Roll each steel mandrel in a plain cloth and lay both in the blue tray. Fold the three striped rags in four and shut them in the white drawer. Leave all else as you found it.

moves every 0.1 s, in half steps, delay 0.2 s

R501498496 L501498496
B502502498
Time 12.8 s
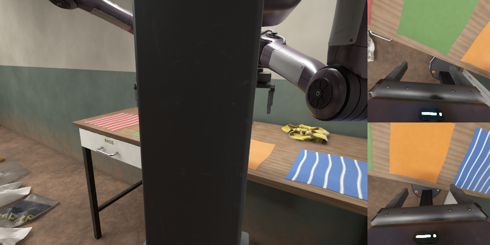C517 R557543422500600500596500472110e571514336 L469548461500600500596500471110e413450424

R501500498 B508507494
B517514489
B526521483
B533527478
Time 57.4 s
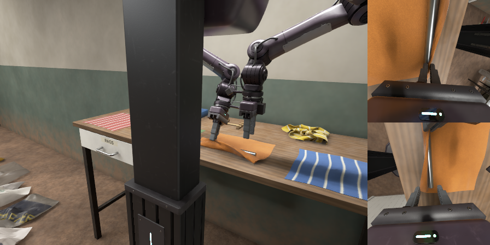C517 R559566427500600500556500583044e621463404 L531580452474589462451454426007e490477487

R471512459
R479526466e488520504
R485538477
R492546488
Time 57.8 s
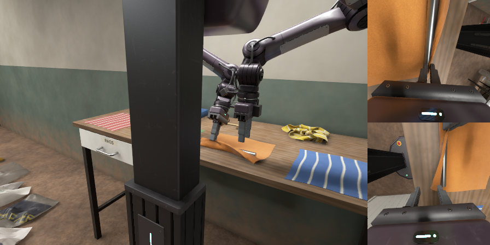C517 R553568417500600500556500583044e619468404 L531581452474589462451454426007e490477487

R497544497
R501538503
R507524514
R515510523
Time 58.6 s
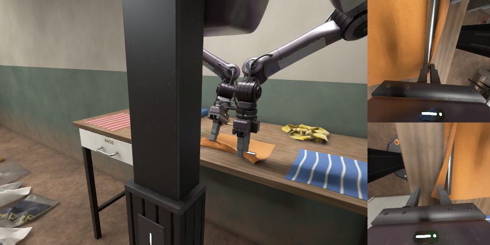C517 R555580421500600500556500583044e617472404 L531581452474589462451454426007e490477487

R518500526
R515502523
R512504518
R508506512
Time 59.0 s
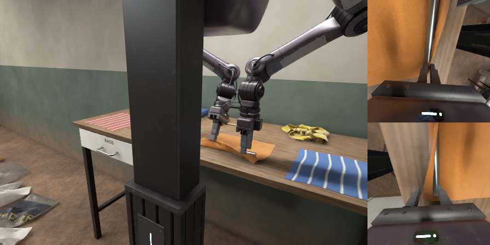C517 R559580427500600500556500583044e618469405 L531581452474589462451454426007e490477487

R504510506
R501514503
R502516501
R502516501
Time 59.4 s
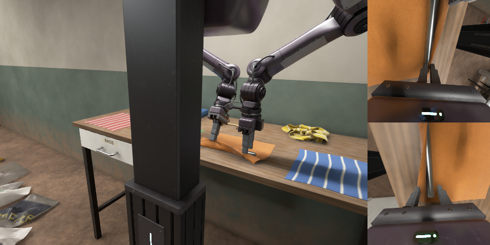C517 R561582430500600500556500583044e617470405 L531581452474589462451454426007e490477487

R500510500
R500506500
hold
R498500499
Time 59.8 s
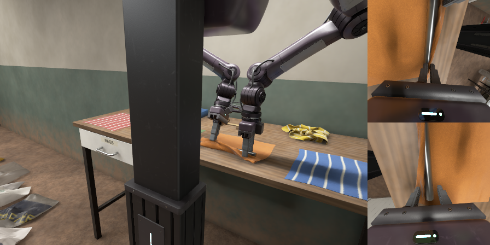C517 R562585431500600500556500583044e617472405 L531581452474589462451454426007e490477487

hold
hold
R499492497
R499486497501498503500
R501476498504498506500
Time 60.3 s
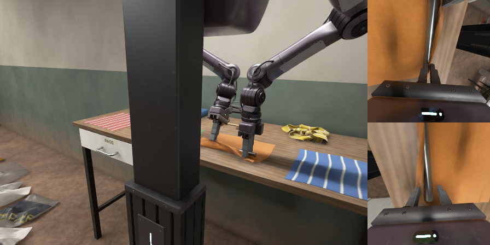C517 R561585431500600500556500583044e617471405 L531581452474589462451454426007e490477487

R501468496505500509496
R501466492508500512500e533470472
R502472484509500514493
R501480475512500520500
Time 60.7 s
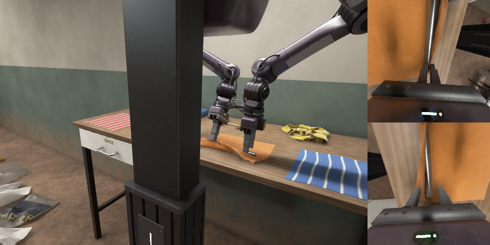C517 R562579430493600504555500583041e622467400 L531581452474589462451454426007e490477487

R501488466515500523496e544492410
R500494461516500524500e539502391
R503496460518500524500e528504386
R504496463516500524500e520496400
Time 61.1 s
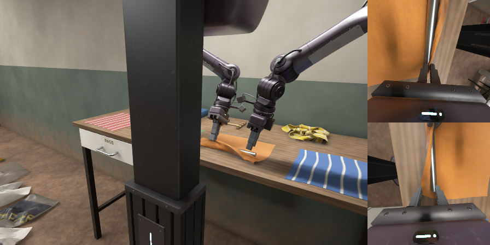C517 R562576423478596514555501583033e631465382 L532581452474589462451454426007e490477487

R501496466515500523500e510496414
R499496476511500515500e504498435
R500496485507500509500e500500457
R498498493504500506500e499500480
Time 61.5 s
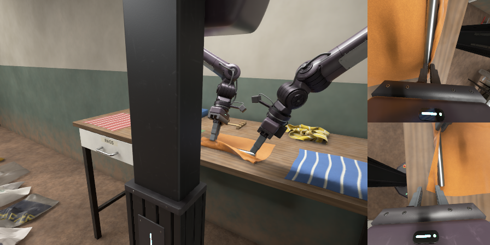C517 R563575416463590524555500583033e634464363 L532580452474589462451454426007e490477487

hold
hold
hold
hold
hold
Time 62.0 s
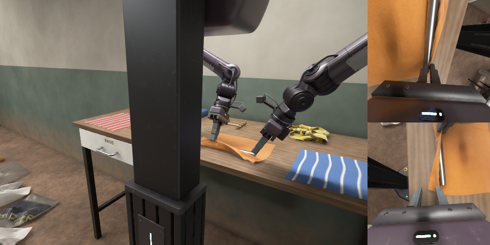C517 R563575416461588526555500583033e634464360 L532581452474589462451454426007e490477487

hold
R496500499
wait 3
R496500500497500497500
R493502502495500491500
R490506505491500486500
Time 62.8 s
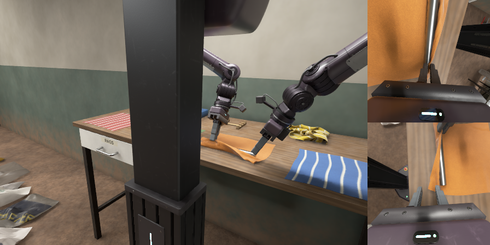C517 R563576415461589525555501583033e634464361 L532581452474589462451454426007e490477487

R490508505487500480500
R490508505485500477500 L497498501498500499500
R487510506484500476500
R489510506484500474500
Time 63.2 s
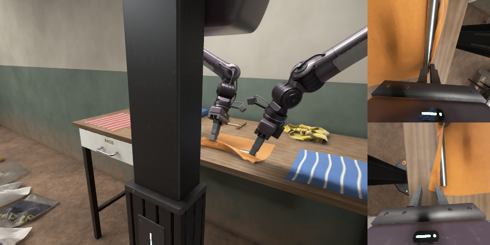C517 R561577417474595517555500583033e632468370 L532580452474588462451453426007e490477487

R489508506484500474500
R490510505484500476500
R491512505485500479500
R493514502491500486500e466518553
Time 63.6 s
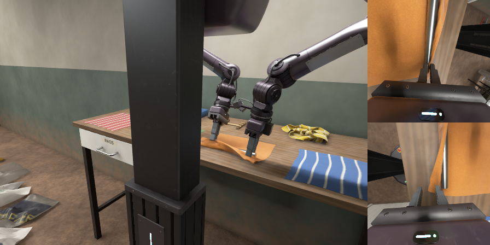C517 R559580418492600505555500583033e626474386 L532580452474588461451453426007e490477487

R496518500495500490500e476514534
R498522499498500495500e483512515
R499522497
R499516497
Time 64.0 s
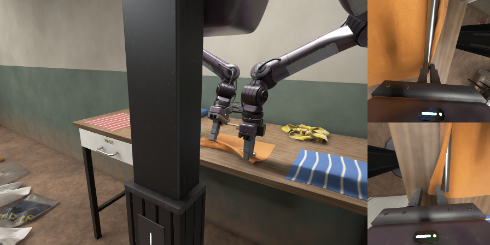C517 R558584419500600500556500583033e620478393 L531580452474588461451453426007e490477487

R499510497
hold
hold
hold
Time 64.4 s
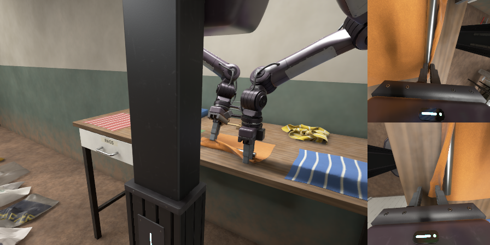C517 R559586419500600500556500583033e619479393 L532580452474588461451453426007e490477487

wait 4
R500502500
R500504500
R499506497
R499506497
R501506498
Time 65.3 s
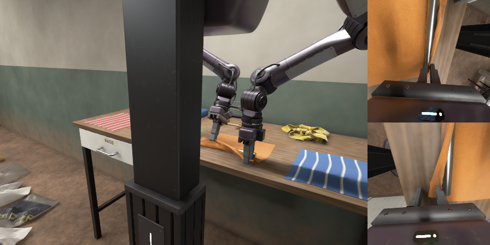C517 R559587419500600500556500583033e619479393 L532580452474588461451453426007e490477487

R501508498
R499506497 L499500497
hold
hold
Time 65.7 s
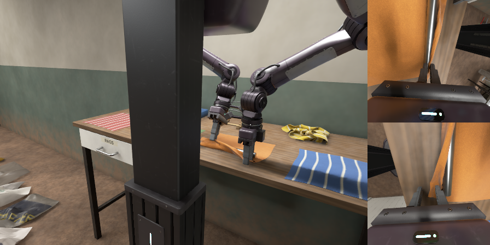C517 R559587419500600501556499583033e619479393 L531580452474588461451453426007e490477487

R499504497
hold
hold
R499504497498500499495
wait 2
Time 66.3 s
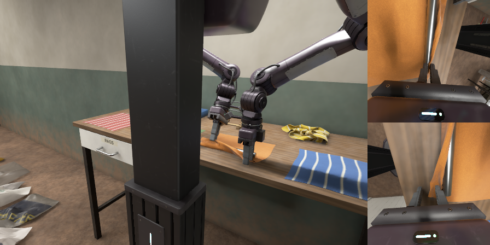C517 R559587419500600501556499583033e619479393 L532581452474588461451453426007e490477487

hold
R499506497
hold
R501504498499500502496
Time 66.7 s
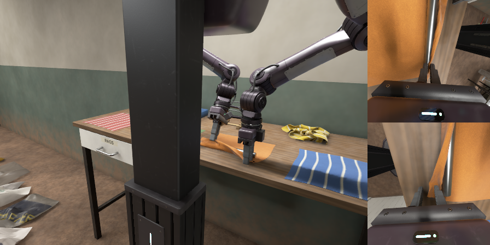C517 R559587419501600500556499583028e619479393 L532580452474588461451453426007e490477487

hold
R503504499498500499496
R502506501498500499500
R502506501498500499496
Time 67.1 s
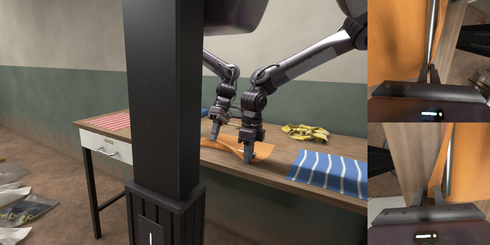C517 R559587419501600500556499583020e619479393 L532581452474588461451453426007e490477487

R504504501
R502504501499500502496
R504504501
R504506501500500500497
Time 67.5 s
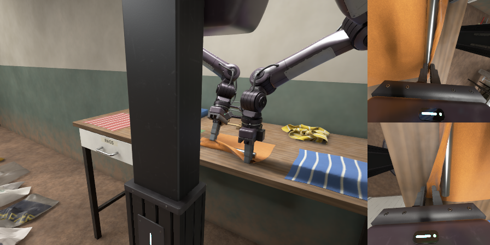C517 R559587420500600500555500583012e619479393 L531581452474588461451453426007e490477487

R503504503
R504504501500500500497
R503504503
R504504501
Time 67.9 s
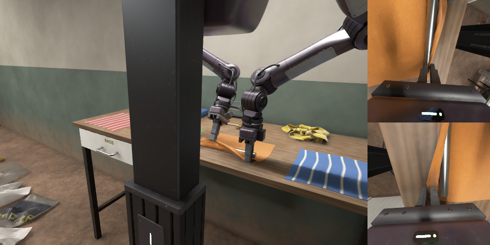C517 R560587421500600500555500583002e619479393 L531580452474588461451453426007e490477487

R504506501
R505504504
R505504504
hold
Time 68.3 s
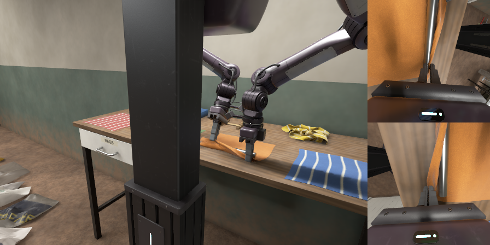C517 R560587421500600500555500583002e619479393 L531580452474588461451453426007e490477487

R504504501
hold
R502504501
hold
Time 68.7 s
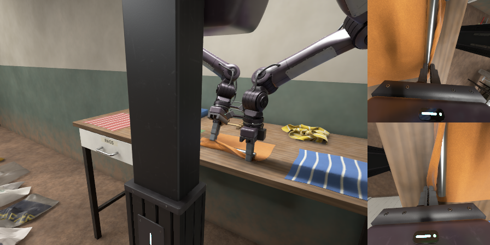C517 R561587422500600500555500583002e619479393 L532580452474588461451453426007e490477487

hold
R502500501
R504496501
R506490502
R504484501498502499500
R504482501
R506482502495500502500
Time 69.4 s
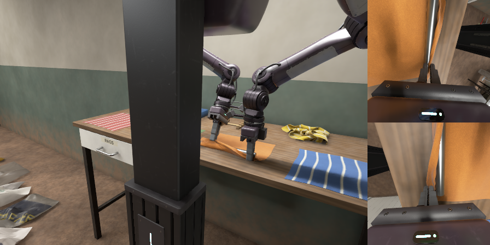C517 R562586422500600500556500583002e620478393 L532581452474588461451453426007e490477487

R509484504492500503500
R511486504491500507500
R513488505488500508500
R512492507483500510500
